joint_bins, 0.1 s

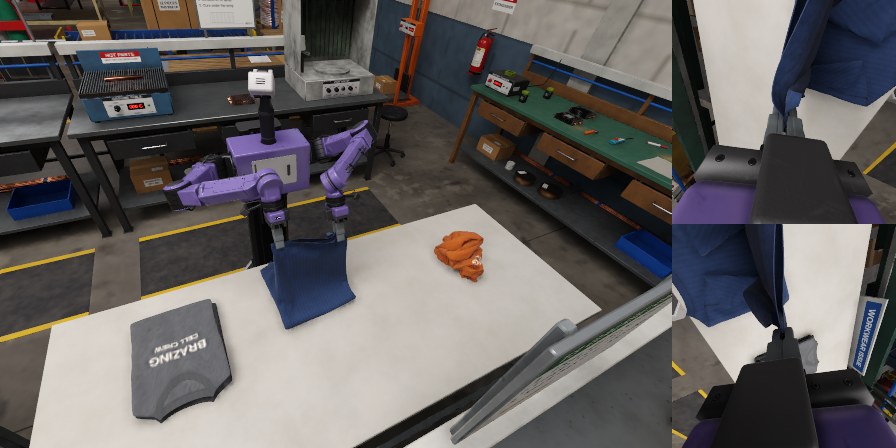R joints 105 34 100 90 -56 -118 6, 579 -124 1134, 38 0 -92, 92 0 38, 4. L joints 132 23 59 86 87 83 121, 598 92 1107, 38 0 -92, -92 -1 -38, 8. Torso joints 728. Base. Camera 1308 -318 1909, -65 36 -67, 42 90 7

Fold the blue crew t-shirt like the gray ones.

127 123 130 118 123 130 122 0 125 124 128 119 128 127 122 20 128 128 128 128
